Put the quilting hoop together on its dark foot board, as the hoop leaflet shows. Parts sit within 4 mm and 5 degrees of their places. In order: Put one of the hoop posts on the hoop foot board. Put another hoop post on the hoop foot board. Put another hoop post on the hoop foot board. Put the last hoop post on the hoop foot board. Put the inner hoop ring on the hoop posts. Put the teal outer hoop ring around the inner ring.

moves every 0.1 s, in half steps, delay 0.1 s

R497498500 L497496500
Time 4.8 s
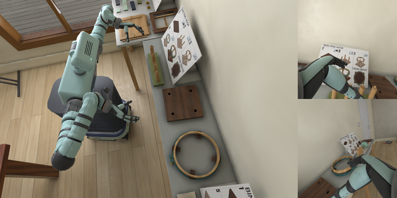C564 R458701328580549535539503408081t513490603i518589604m503590605e385689268 L458695443542552426411508455080t513510603i518411604m503411605e399711526

R496490501 L496490501
R493476501e490472503 L493478501e483474501
R493460501500500497500e478444508 L492462499500500497500e470448504
R490448500e472428510 L488448502e464434503
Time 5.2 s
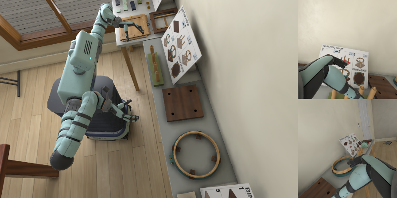C564 R458698328580549535539503408081t513490603i518589604m503590605e384687269 L458691443542552426411508456080t513510603i518411604m503411605e398709526

R492444499e473426511 L491444502e467428501
R499448498e474426513 L498448501e472428500
R502458499500500500500e477428513 L502456499e472434500
R500462500e478430515 L500462500e474440500
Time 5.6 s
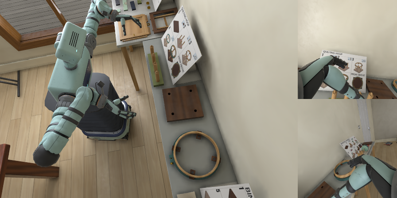C564 R457686328580548535539503408081t513490603i518589604m503590605e377671271 L456680443542552426411509456080t513510603i518411604m503411605e390693526

R499460498e477430516 L498460501e474438500
R497460500e478428518 L498460501e476436499
R497460500e481426521 L500460500e475434497
R500462500e480424523 L500462500e475430497
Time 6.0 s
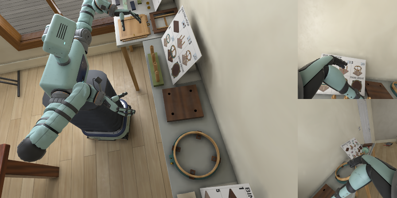C564 R457678328580548535539503408081t513490603i518589604m503590605e372655274 L457671443542552425411509456080t513510603i518411604m503411605e385679526

R502466499500500503500e480422526 L500466500e473430496
R502474499e483422529 L503474500e476432496
R502488499e490440526 L503488500500500503500e483452495
Re495472517
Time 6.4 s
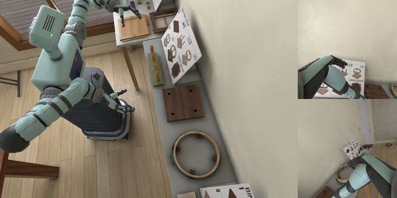C564 R458671328580549535539503408081t513490603i518589604m503590605e367638280 L457665443542552426411509456080t513510603i518411604m503411605e379664525

L500500500
hold
hold
hold
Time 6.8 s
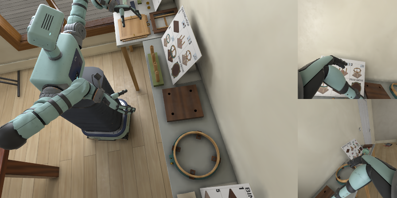C564 R459672328580549535539503408081t513490603i518589604m503590605e367635282 L458666443541552425411508456080t513510603i518411604m503411605e379662525

B500497501
B501490503
B502481505
B504472508
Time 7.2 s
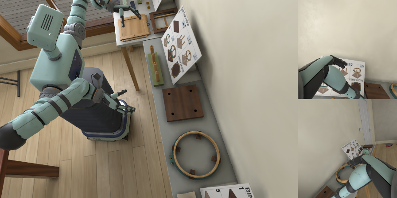C564 R459671327579549535539503408081t513490603i518589604m503590605e367635280 L457666442542552425411508455080t513510603i518411604m503411605e378662523

B505463511
L500494490 B506456513
B506449514
B507443516
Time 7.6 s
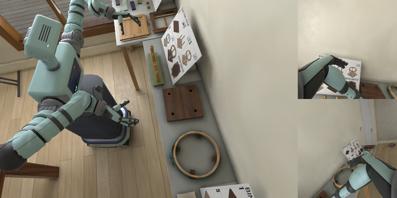C564 R463672312578549538543503410081t513490603i518589604m503590605e372635264 L457666427545552427413508452080t513510603i518411604m503411605e375661508

B508439517
B509436518
B509433519
B509433519
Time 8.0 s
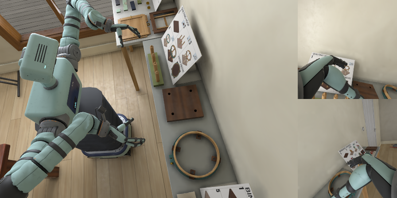C564 R470672291576549543547503412081t513490603i518589604m503590605e381635239 L458666405549552430415508447080t513510603i518411604m503411605e372662483

B508434519
B508437518
B508441517
B507445516
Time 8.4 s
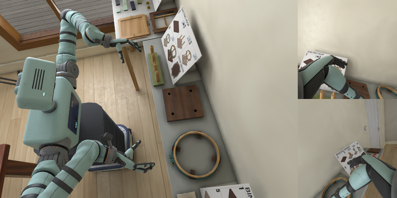C564 R478672269573549547552503415081t513490603i518589604m503590605e393635212 L460665382553552433419508443080t513510603i518411604m503411605e369662455

B506451514
B505458512
B504466510
B503475507
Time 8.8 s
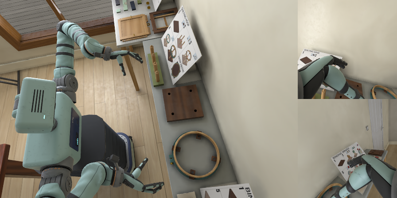C564 R485672253571549550556503417081t513490603i518589604m503590605e403635192 L462665365555552435421508439080t513510603i518411604m503411605e368662434

B502485504
B501494502
hold
hold
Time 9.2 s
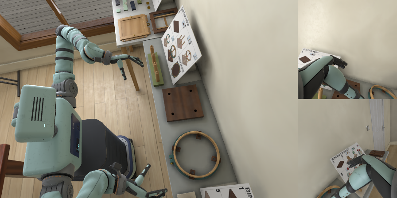C564 R487672250571549551557503418081t513490603i518589604m503590605e407634186 L463666361556552436422508438080t513510603i518411604m503411605e369663427

hold
hold
hold
hold
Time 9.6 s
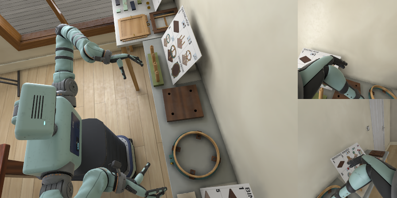C564 R487672250571549551557503418081t513490603i518589604m503590605e407635186 L463666362556552436422508438080t513510603i518411604m503411605e368662427

hold
hold
hold
Li499500500m500510501
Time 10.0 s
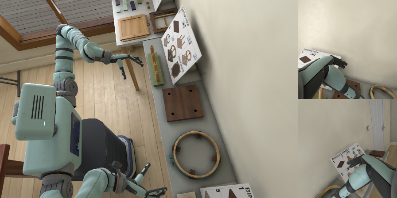C564 R487672250571549551557503418081t513490603i518589604m503590605e407635186 L463666362556552436422508438080t513510603i518411604m503411605e368662427

Li497500500m500536490
Li496500500m501550470
Li496500500m502540461
Lm502520469
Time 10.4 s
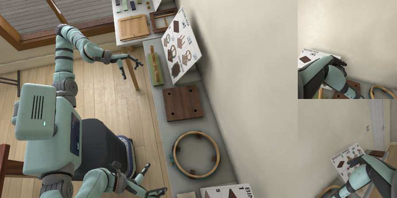C564 R487672250571549551557503418081t513490603i518589604m503590605e407635186 L463666362556552436422508438066t513510603i515411604m504453589e368662427

hold
Lm500502494
Lm500500495
hold
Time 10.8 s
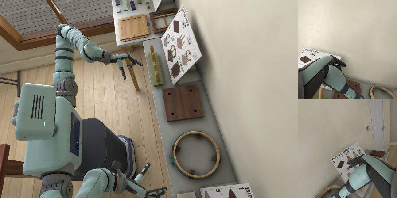C564 R487672250571549551557503418081t513490603i518589604m503590605e407635186 L463666362556552436422508438060t513511603i513412604m505464565e368662427

L495500494500504500500m500500498
L493502482498512501500
L490504472496522501500
L486504463493532498500
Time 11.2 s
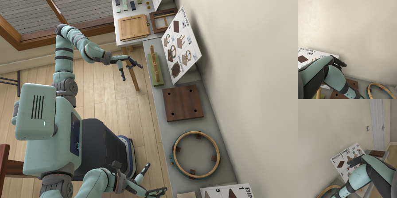C564 R487672250571549551557503418081t513490603i518589604m503590605e407635186 L462666359551552432418507443060t513511603i513412604m505463562e368662427

L482500455491538495500
L477492449487544487500
L473480447481548479500e509532508
L471464451475546472500e509532508
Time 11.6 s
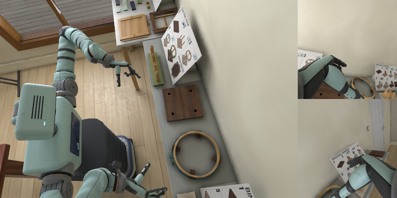C564 R487672250571549551557503418081t513490603i518589604m503590605e407635186 L458666348531542415405510470060t513511603i513412604m505463562e370667428

L470450463469542461500e510540510
L474436480461532452500e512544508
L484428503453518445500e518546506
L494424528448500445500e517540505
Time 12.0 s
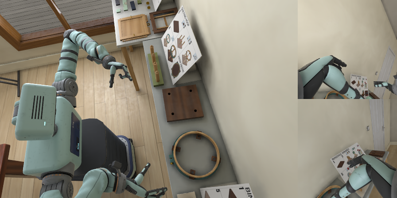C564 R487672250571549551557503418081t513490603i518589604m503590605e407635186 L452653342515512402407536490060t513511603i513412604m505463562e372674430

Re501500502 L508430555443480448500e521552504
L525444582442460457500e526558500
L543468604442442470500e526558500
L554496618446430487500e523548497
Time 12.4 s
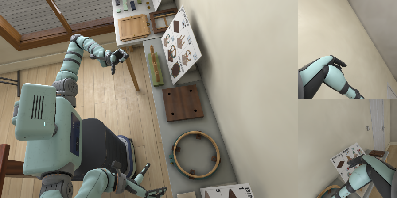C564 R487672250571549551557503418081t513490603i518589604m503590605e407635186 L456638356530465411432557454060t513511603i513412604m505463562e376685431

L560534626453422509500e522548492
L561568623460420530500e524550491
L558600610468424546500e527548492
L550626591475432561500e527542489
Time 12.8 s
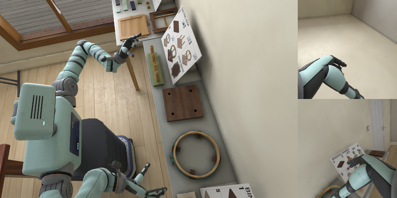C564 R487672250571549551557503418081t513490603i518589604m503590605e407634186 L471648385575449457469530410060t513511603i513412604m505463562e380695430

L538642570480442570500e524538488
L522646549485454577500e523534487
L507644528487468577500e521530488
L496632511489480573500e520526489
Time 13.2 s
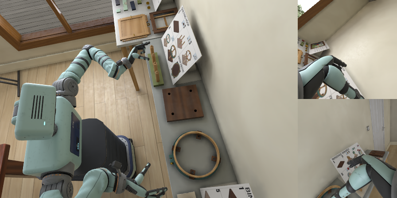C564 R487672250571549551557503418081t513490603i518589604m503590605e407634186 L479682401600494498498508400060t513511603i513412604m505463562e384704428

L487612500490486564500e517520492
L484590493494492553500e514516492
L484566490495498542500e509512492
L485542491494500528500e506510495
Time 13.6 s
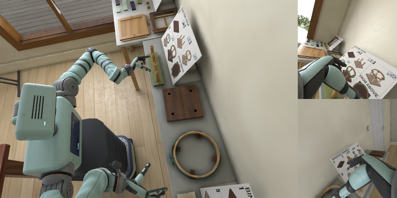C564 R487672250571549551557503418081t513490603i518589604m503590605e407635186 L476707401592538505505502400060t513511603i513412604m505463562e387709426

L491520495498500514500
hold
hold
hold
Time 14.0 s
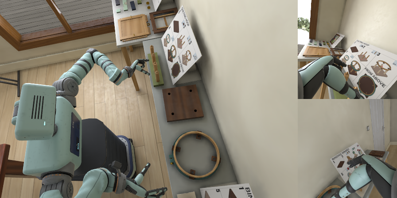C564 R487672250571549551557503418081t513490603i518589604m503590605e407635186 L475712400588547504505500400060t513511603i513412604m505463562e388710425

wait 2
L497496500
L497494500
L496494498
hold
L497496500
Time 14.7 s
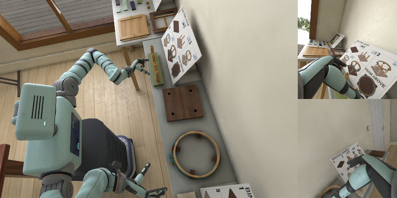C564 R487672250571549551557503418081t513490603i518589604m503590605e407635186 L475711400588547504505500400060t513511603i513412604m505463562e388709425

hold
L499502498498498501500t500496501i500504501
L499514498498496507500t500491501i500509501
L499528498498492514500t500489501i500512501
L500546497499488521500t500487500i500508499
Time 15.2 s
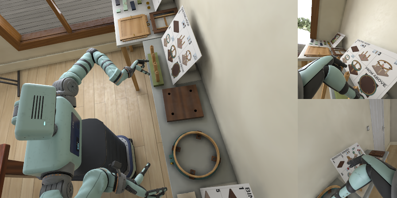C564 R487672250571549551557503418081t513490603i518589604m503590605e407635186 L474713400587549505506500400053t513507604i513418606m505463562e389709425

L500552497498488522500t500488500
L500542500498490520500t500488500i500505499
L499528498498492514500t500494500
L499512498t500496500i500505500
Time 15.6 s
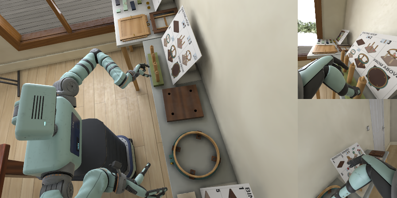C564 R487672250571549551557503418081t513490603i518589604m503590605e407635186 L475724400578562512515500401034t513493604i513427605m505463562e394709424

L497500500t500498500i500505500
Lt500495500i500505500m500500499
Lt500501500i500501500m500499500
L503500500t500497500i500504500m500500499
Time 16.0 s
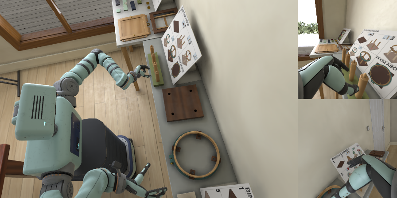C564 R487672250571549551557503418081t513490603i518589604m503590605e407635186 L474726400576564513517500401027t513488605i513433605m505463562e395709423

L517514502t500501500i499500500m500500501
L530524502
L535528502i500498500
L534528504500500500500i500499500
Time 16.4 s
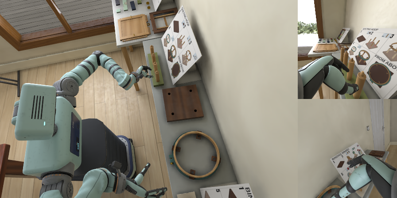C564 R487672250571549551557503418081t513490603i518589604m503590605e407635186 L478730400576564513517500401025t513487605i512435606m505463562e397713421

L528524503
L521518501
L510508500
hold
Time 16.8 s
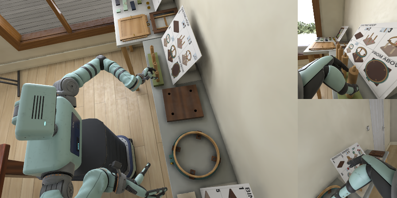C564 R487672250571549551557503418081t513490603i518589604m503590605e407635186 L485736401575564513517500401026t513488605i513434606m505463563e399719417

hold
Lt500496500i500504500
L498496501t500495500i500505500
Lt500495500i500506500
Lt500495500i500506500
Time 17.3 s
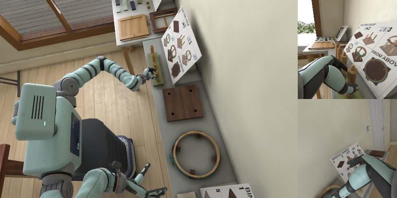C564 R487672250571549551557503418081t513490603i518589604m503590605e407635186 L486736401576564513517500401023t513486605i513436606m505463563e399719417

Lt500496500i500506500
Lt500496500i500506500
Lt500496500i500506500
Lt500495500i501506500
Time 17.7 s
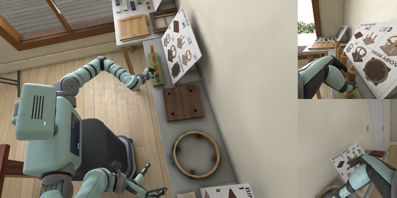C564 R487672250571549551557503418081t513490603i518589604m503590605e407635186 L486736401576564513517500401015t513481605i513443606m505463563e399719417

Lt500499499i500503499
Lt500494499i501507498m500500499
Lt500490497i501511496m500500497
Lt501487497i502512496
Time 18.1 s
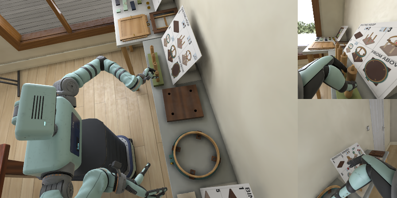C564 R487672250571549551557503418081t513490603i518589604m503590605e407635186 L486736401576564513517500401013t513480605i513446605m505463563e399719417

Lt501487497m500500497
Lt501487497m500500497
hold
Lm500500497
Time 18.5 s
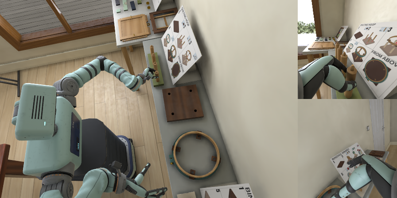C564 R487672250571549551557503418081t513490603i518589604m503590605e407635186 L486736401576564513517500401011t513479604i513447605m505463559e399719417

hold
L497492500
L497476500m500500498
L502458496500502500500
L510442484500508500500
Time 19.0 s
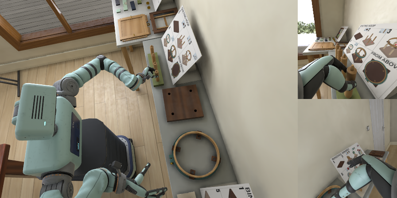C564 R487672250571549551557503418081t513490603i518589604m503590605e407635186 L486733401576564512516500401011t513479604i513447605m505463556e400718418

L523444468500512500500m500500498
L543466445500514500500
L558488425500514500500
L566494419500516500500e567510446
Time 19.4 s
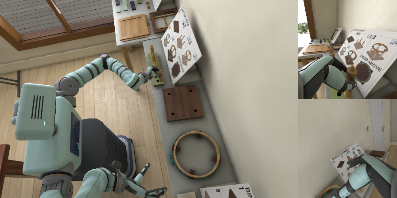C564 R487672250571549551557503418081t513490603i518589604m503590605e407635186 L494724392576565506508500400011t513479604i513447605m505463554e408714415

L564496417500516500500e563510441
L563496419500516497500e557512436
L563496419500516497500
L564498420499514498500
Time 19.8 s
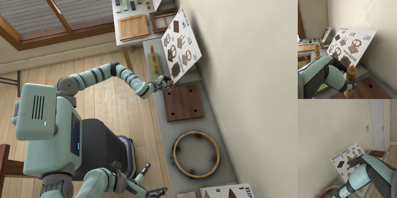C564 R487672250571549551557503418081t513490603i518589604m503590605e407635186 L509724374576564497496500400011t513479604i513447605m505463553e422716403

L567498421499514498500t502487497m500499499
L569500424500514500500
L573502428500516500500
L578502435499516498500e532506412
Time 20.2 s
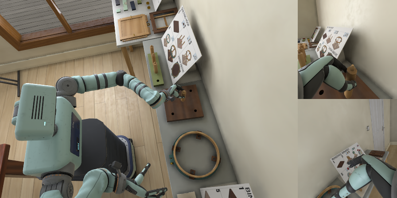C564 R487672250571549551557503418081t513490603i518589604m503590605e406634186 L526724357575565489486500401011t513479604i513447605m505462553e433717386

L574504445497516497500e525506413
L560504462500514497500e516504428
L541504477500510497500e509502447
L518506491499506498500e503504472
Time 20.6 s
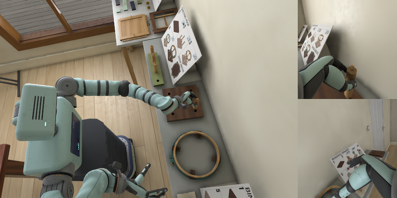C564 R487672250571549551557503418081t513490603i518589604m503590605e406635185 L541726346574565481475500403011t513479604i513447605m505462552e440717369

L503506500
hold
hold
hold
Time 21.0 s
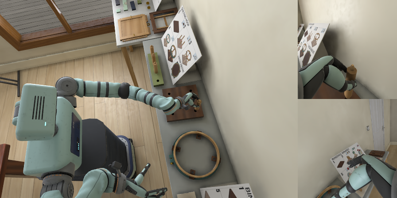C564 R487672250571549551557503418081t513490603i518589604m503590605e406635185 L543727346574564480474500404011t513479604i513447605m505462552e440718365

hold
hold
L495496504
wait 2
L494504499
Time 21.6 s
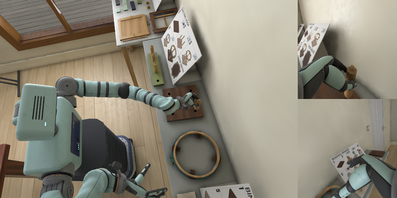C564 R487672250571549551557503418081t513490603i518589604m503590605e406635185 L543727346574564480474500404011t513479604i513447605m505462552e440718366

L492512496
L493514498
L496512501
L496510501
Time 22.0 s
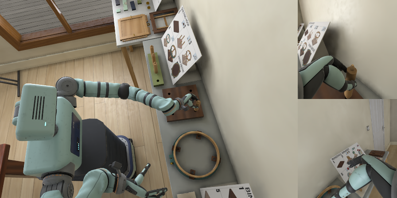C564 R487672250571549551557503418081t513490603i518589604m503590605e406635185 L542730345574564480474500404011t513479604i513447605m505462552e439720365

L496508501
L498506501
L498506501
hold
